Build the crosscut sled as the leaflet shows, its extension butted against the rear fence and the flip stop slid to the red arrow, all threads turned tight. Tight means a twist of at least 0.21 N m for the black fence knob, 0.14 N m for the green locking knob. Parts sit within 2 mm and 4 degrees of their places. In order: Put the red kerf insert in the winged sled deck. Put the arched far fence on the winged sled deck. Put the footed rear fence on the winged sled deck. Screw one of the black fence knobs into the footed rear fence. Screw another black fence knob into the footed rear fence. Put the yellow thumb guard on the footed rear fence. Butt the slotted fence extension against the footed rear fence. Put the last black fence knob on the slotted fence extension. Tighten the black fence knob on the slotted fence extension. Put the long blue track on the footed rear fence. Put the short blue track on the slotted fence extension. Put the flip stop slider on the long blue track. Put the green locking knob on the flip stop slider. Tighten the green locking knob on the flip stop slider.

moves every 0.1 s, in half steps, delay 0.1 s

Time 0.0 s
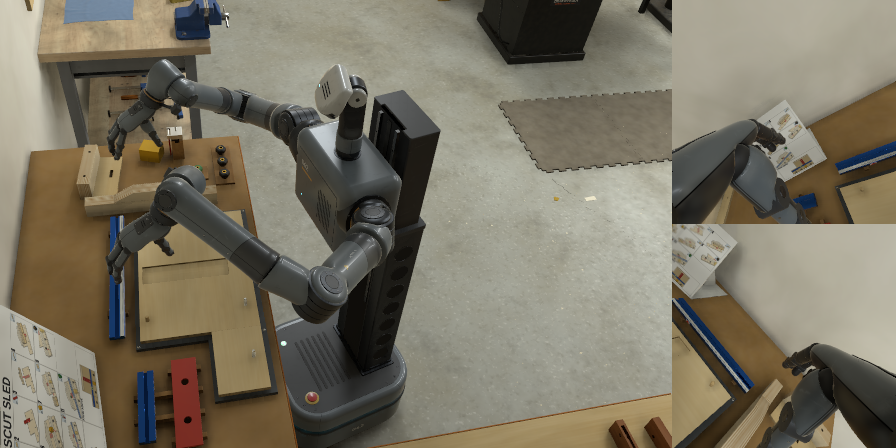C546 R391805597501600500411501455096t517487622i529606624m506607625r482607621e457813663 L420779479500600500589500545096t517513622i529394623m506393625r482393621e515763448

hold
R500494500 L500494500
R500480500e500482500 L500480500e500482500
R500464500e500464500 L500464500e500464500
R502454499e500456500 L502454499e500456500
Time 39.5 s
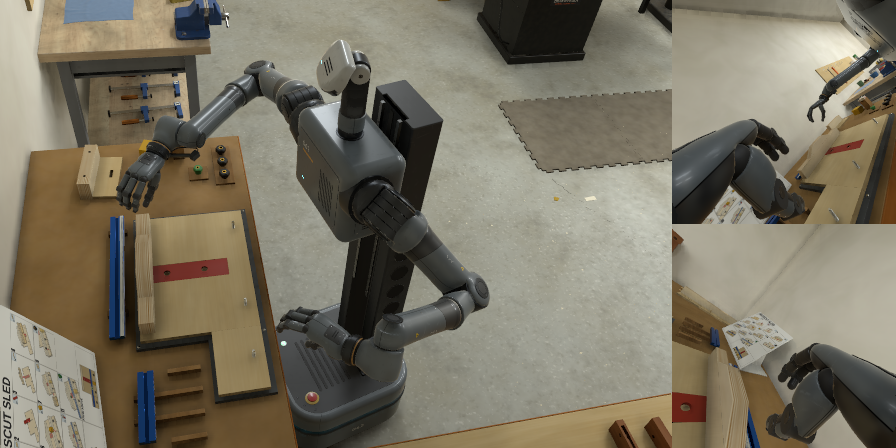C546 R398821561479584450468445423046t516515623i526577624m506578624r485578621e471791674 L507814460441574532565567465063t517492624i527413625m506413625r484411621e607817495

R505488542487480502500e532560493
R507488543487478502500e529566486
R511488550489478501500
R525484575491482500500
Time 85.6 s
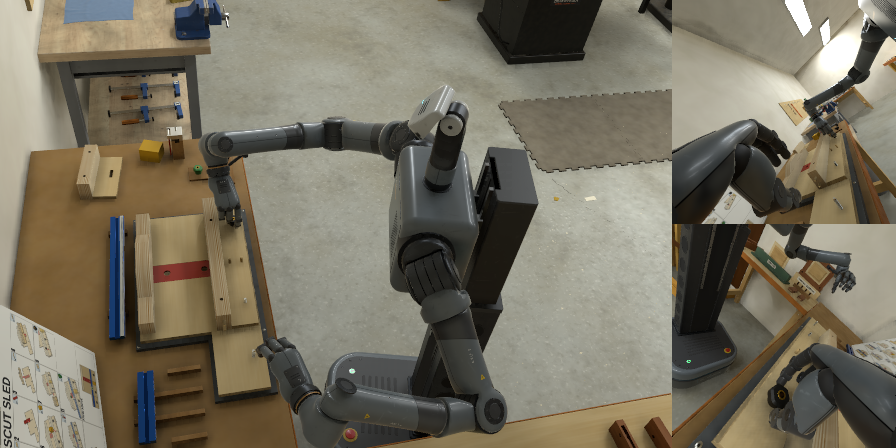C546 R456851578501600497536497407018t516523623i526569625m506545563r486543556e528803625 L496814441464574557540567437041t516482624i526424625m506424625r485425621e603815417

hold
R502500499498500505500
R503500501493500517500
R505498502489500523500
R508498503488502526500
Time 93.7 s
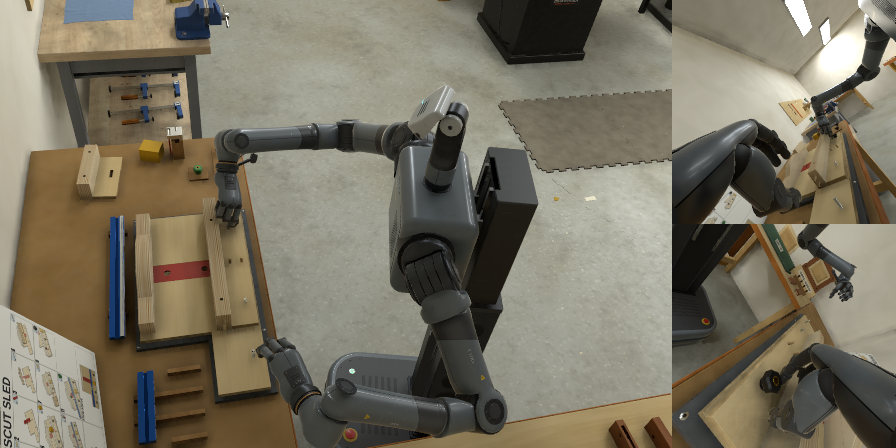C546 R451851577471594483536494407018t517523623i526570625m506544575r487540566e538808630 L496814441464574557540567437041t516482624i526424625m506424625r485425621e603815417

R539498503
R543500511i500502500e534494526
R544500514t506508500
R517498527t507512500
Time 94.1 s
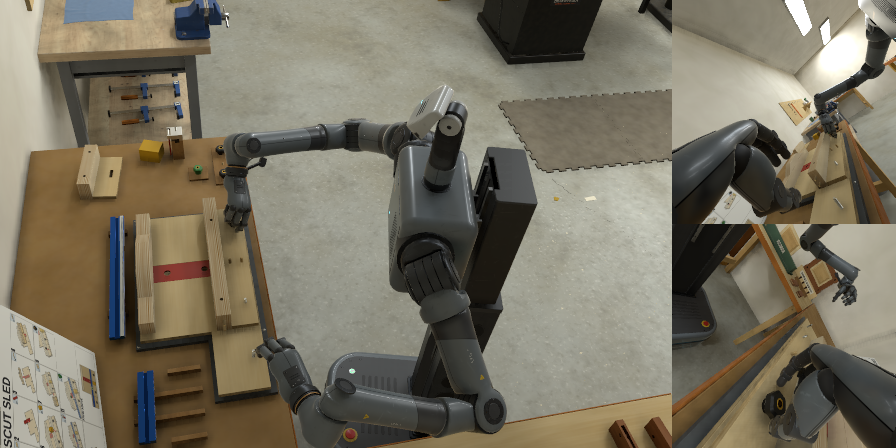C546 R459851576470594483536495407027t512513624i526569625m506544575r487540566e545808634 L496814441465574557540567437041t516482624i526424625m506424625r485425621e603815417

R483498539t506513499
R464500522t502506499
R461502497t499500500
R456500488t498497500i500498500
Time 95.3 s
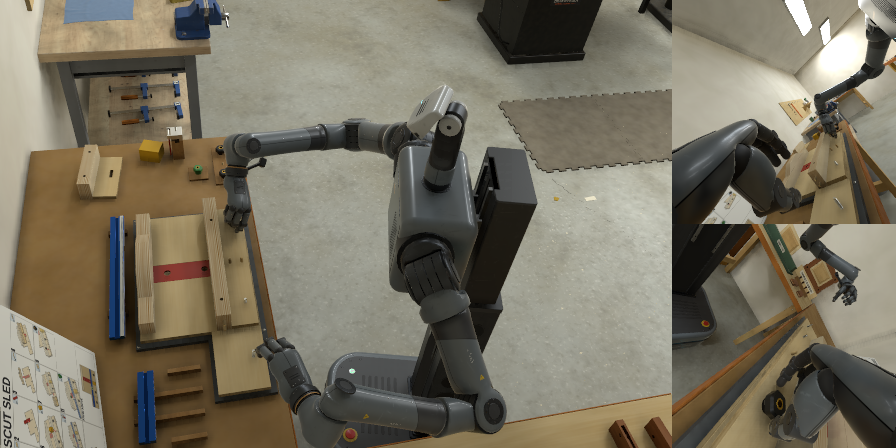C546 R459852576470594483536495407027t511513624i526569625m506544575r487540566e545809633 L496814441465574557540567437041t516482624i526424625m506424625r485425621e603815417

R485500538t506514499
R464500522t502506499
R461502497t499500500
R456500488t498497500
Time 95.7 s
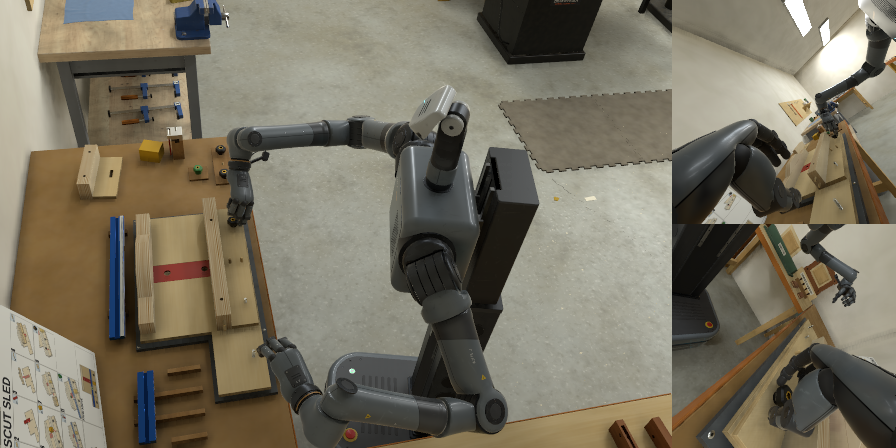C546 R459851582470594483536495407016t518525623i526570625m506544575r487540566e545808634 L497814441464574557540567437041t516482624i526424625m506424625r485425621e603815417

R456500488i499493499
R485500474i499491499
R521502461i499492499
R538500477i500499500
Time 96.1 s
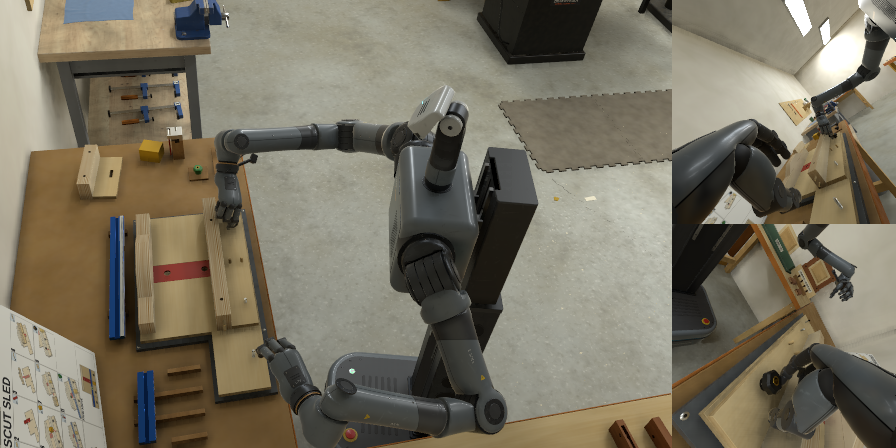C546 R451851578470594483536494407018t517523623i526572625m506544575r487540566e538808630 L496814441464574557540567437041t516482624i526424625m506424625r485425621e603815417

R539498503i500502500e531496523
R544500512
R544500514t506508500
R517498527t507512500
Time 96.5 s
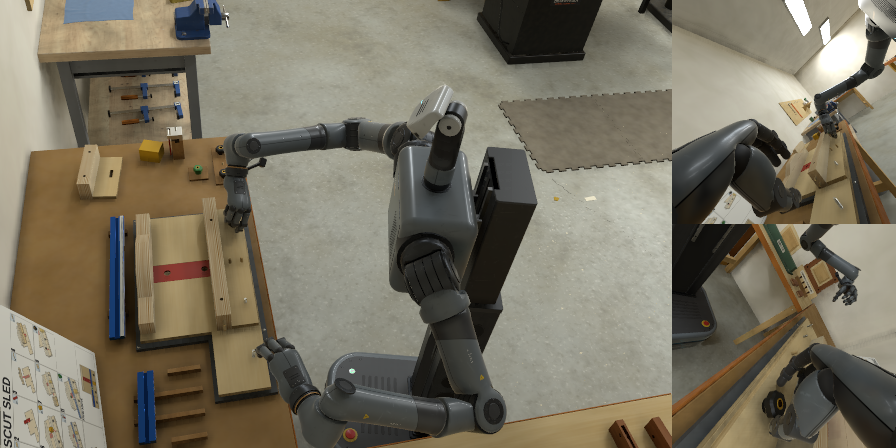C546 R459852576470594483536495407027t511513624i526570625m506544575r487540566e545808634 L496814441465574557540567437041t516482624i526424625m506424625r485425621e603815417

R485498538t506513499
R464500522t503506499
R461502497t499500500
R456500488t498497500i500498500
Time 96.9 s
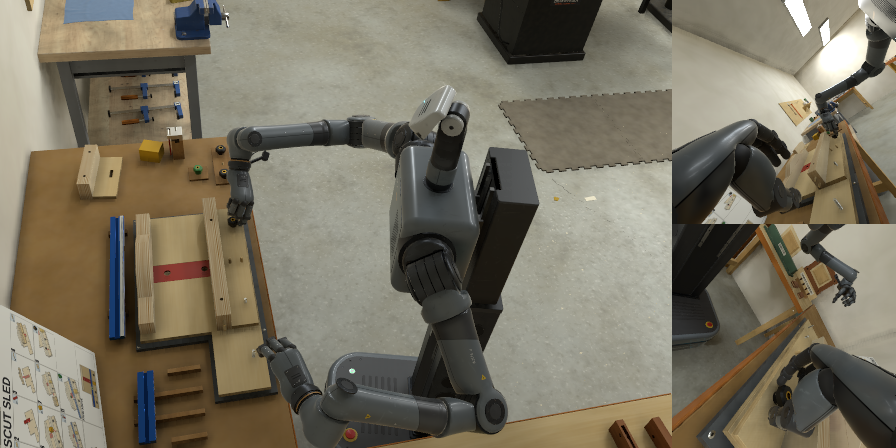C546 R459851582470594483536495407016t518525623i526571625m506544575r487540566e545807634 L497814441464574557540567437041t516482624i526424625m506424625r485425621e603815417

R456500488i499493500
R485502474t499498500i499491499
R521502461i499492499
R538500477i500499500
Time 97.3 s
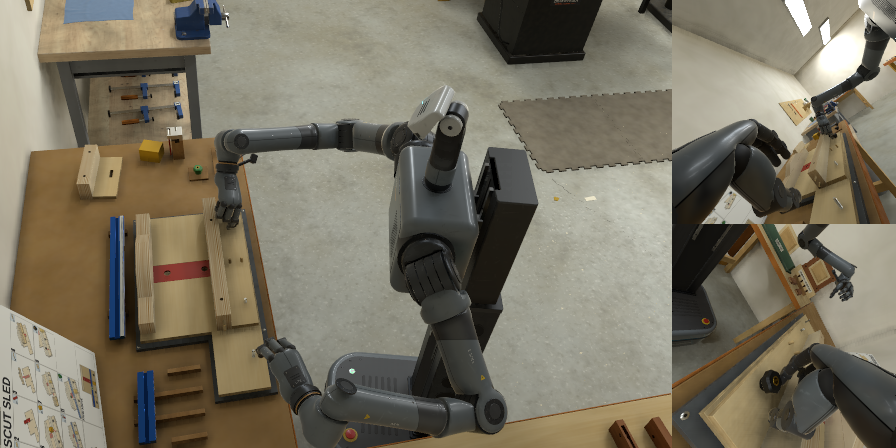C546 R451852577470594483536494407018t517523623i526570625m506544575r487540566e538808630 L496814441464574557540567437041t516482624i526424625m506424625r485425621e603815417

R539498503
R543500511i500502500
R544498514t506508500
R518498529t507512500i500501500
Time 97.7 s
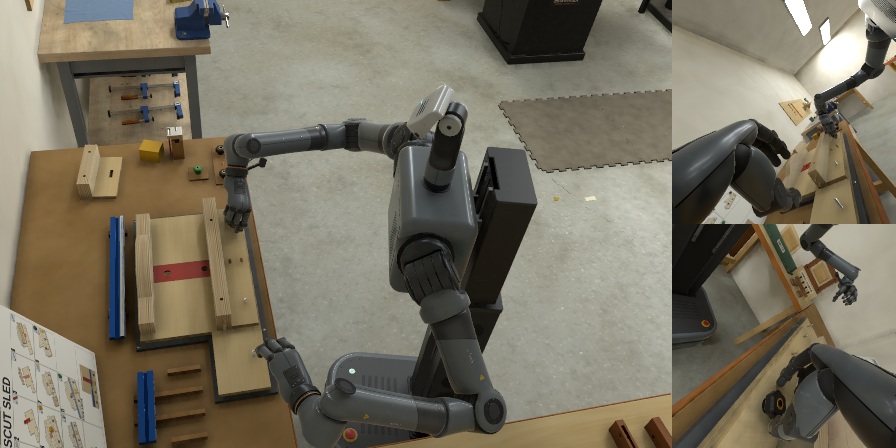C546 R459852576470594483536495407027t512513624i526569625m506544575r487540566e545809633 L496814441465574557540567437041t516482624i526424625m506424625r485425621e603815417

R486498540t506513499
R478500528t502506499
Rt499500500
Rt498497500
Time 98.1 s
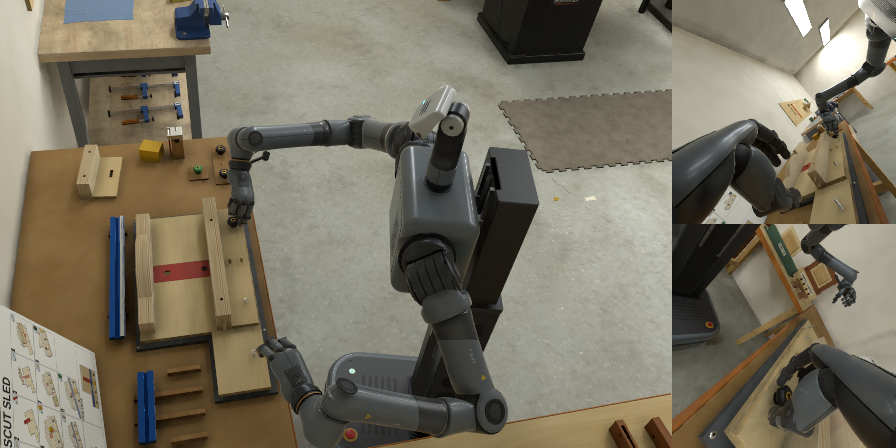C546 R459851582470594483536494407016t519525623i526571625m506544575r487540566e546808635 L496814441464574557540567437041t516482624i526424625m506424625r485425621e603815417

hold
R496500500t499498500i500498500
R483500493
R469502486
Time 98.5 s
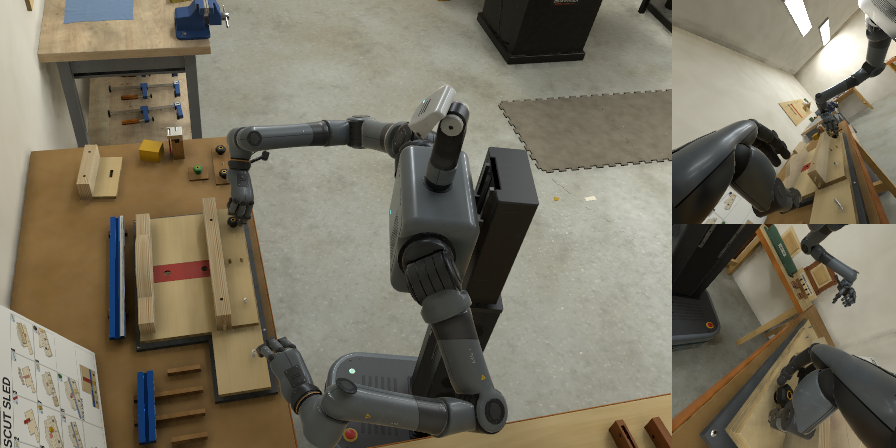C546 R459851582470594483536494407019t517523623i526572625m506544575r487540566e546808635 L496814441464574557540567437041t516482624i526424625m506424625r485425621e603815417

R456500486i500496499
R454500487i499492499
R485502474i499490498
R522502463i499493499
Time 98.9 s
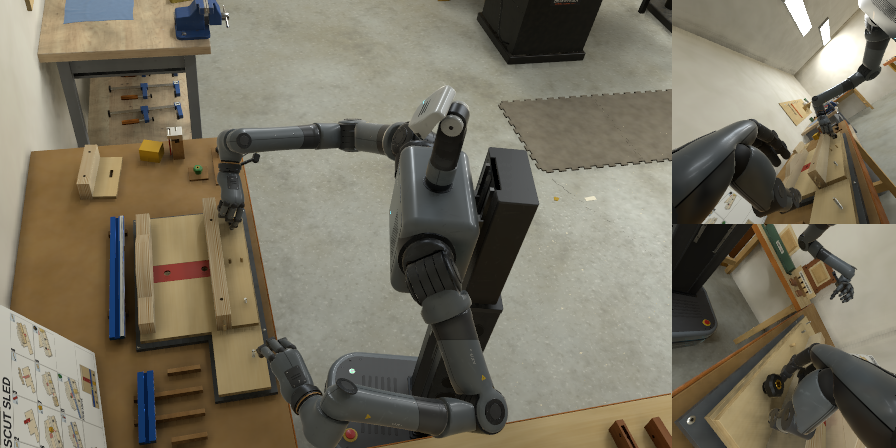C546 R452852579470594483536494407020t517522623i526573625m506544575r487540566e538808630 L496814441464574557540567437041t516482624i526424625m506424625r485425621e603815417

R539498479i500499500e526500517
R539498503i500503501
R543500511
R545500516t506506500
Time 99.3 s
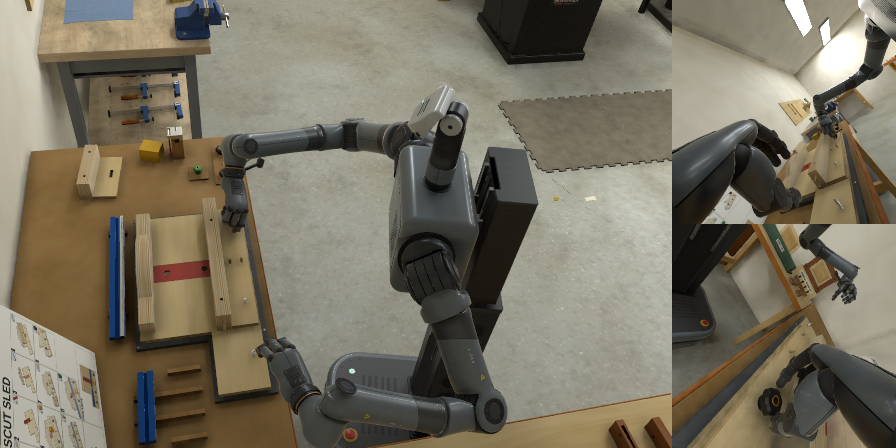C546 R457852575469594483536495407022t511517624i525568625m506544575r487540566e542808632 L496814441464574557540567437041t516482624i526424625m506424625r485425621e603815417

R521498530t510510500
R490496540t510514500
R465498524t504507500
R458502496t499500500
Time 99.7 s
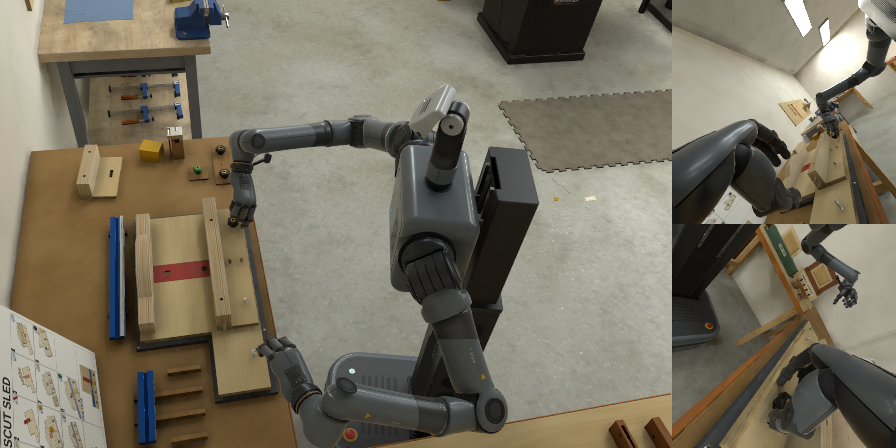C546 R460851581470594483536495407018t518523624i526570625m506544575r487540566e546807635 L497814441464574557540567437041t516482624i526424625m506424625r485425621e603815417

R456500486
R448500480 L497502499
R475504466i499491499
R516502459t499499500i499492499
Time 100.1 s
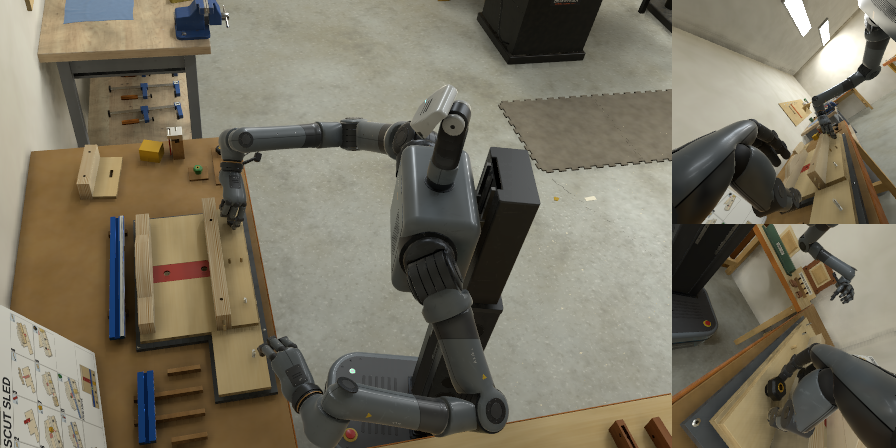C546 R452851579470594482537494407020t518523624i526576626m506544575r487540566e539807630 L497814441464574557540567437041t516482624i526424625m506424625r485425621e603815417

R540500481i500498500
R541496507i500501500 L505496502
R544498514
R545500516t507506500
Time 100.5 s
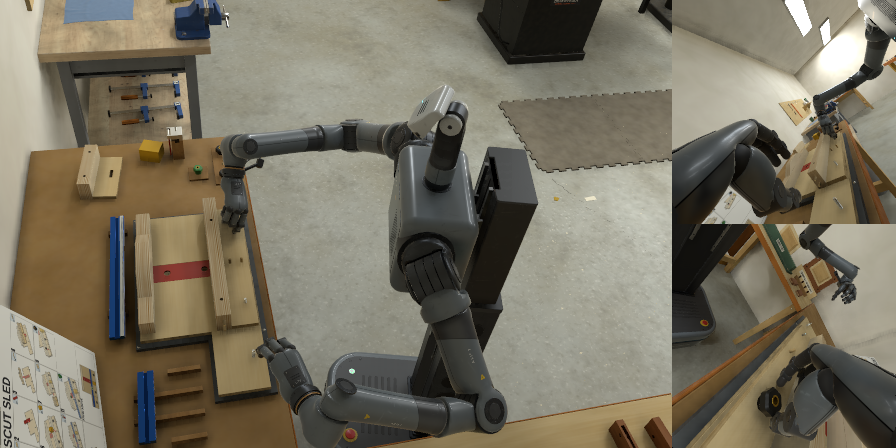C546 R456852575469594483536495407022t511518624i526569625m506544575r487540566e542809632 L496814441464574557540567437041t516482624i526424625m506424625r485425621e603815417

R528500522t511510500 L503498501
R500498522t511514499
R475496508t506511498
R467500491t500502500 L498502496
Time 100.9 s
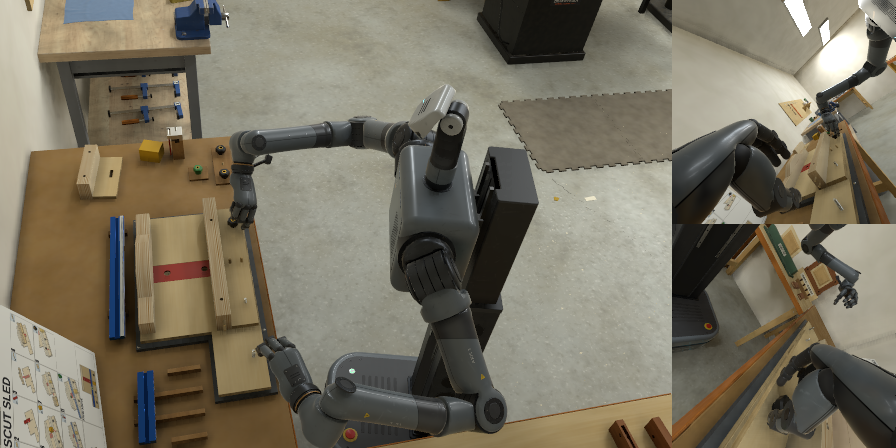C546 R461851579470594483536495407018t518523624i526570625m506544575r487540566e547808635 L496813441464574557540567437041t516482624i526424625m506424625r485425621e603815417

R480502490t497498500
R495500494t495498501
Rt496499500
R501498497
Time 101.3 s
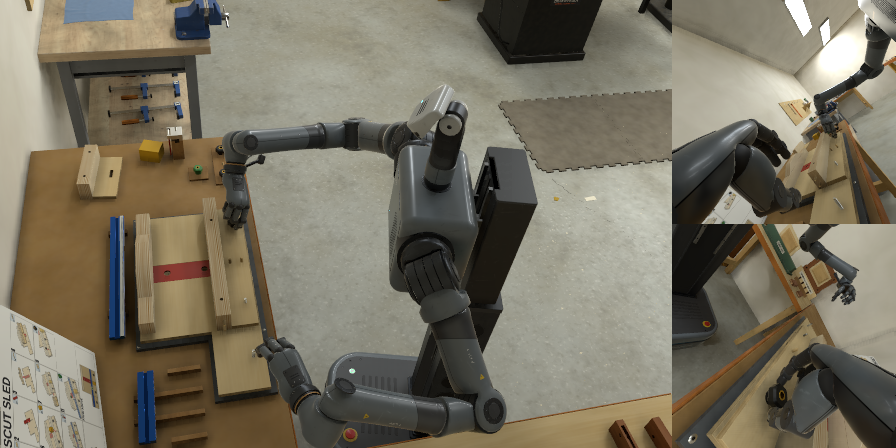C546 R457852578470594483536495407018t518523624i526570625m506544575r487540566e543808633 L496814441465574557540567437041t516482624i526424625m506424625r485425621e603815417

R500500500t500501500i500497500
R500502500500502500500i500495500 L498500501
R502500499500506500500i500495500
R502500499500506500500t501503500i500499500
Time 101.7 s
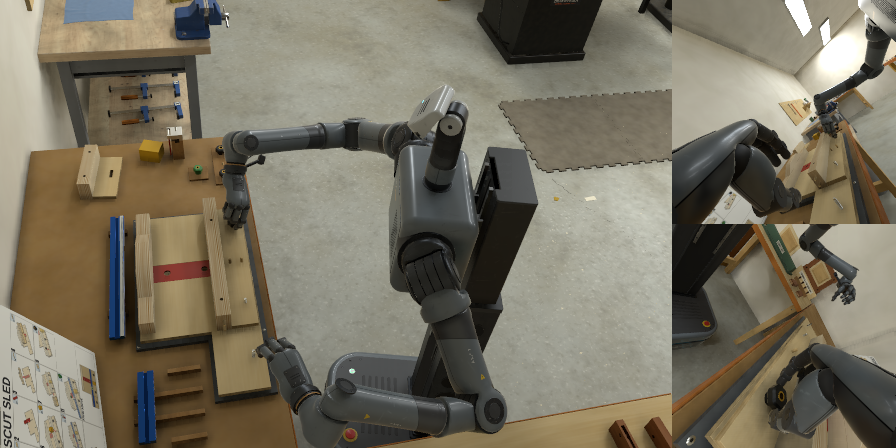C546 R457852578470594483536495407018t516522624i525568625m506544575r487540566e543808633 L496814441464574557540567437041t516482624i526424625m506424625r485425621e603815417

R502500499500504500500t502515497i499489497m500500498r500500499
R502500499500504500500t503527492i498478491m500500497r500500497
R502500499500506500500t504530490i498475489
R501500497500514500500t505532489i498473488m500500497r500500497
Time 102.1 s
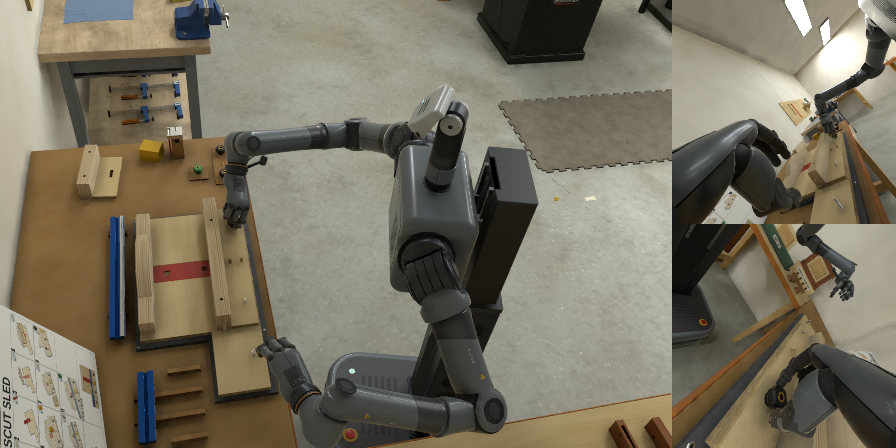C546 R457852578469594484532495405015t515523624i525566625m506544573r487540565e544809633 L496814441464574557540567437041t516482624i526424625m506424625r485425621e603815417

R501498497500524500500t507533488i498472487m500500497r500500497
R501498497501526502500i498473488m500500497
R499498498501526502500m500500497r500500497e522498514
R502498499500528500500
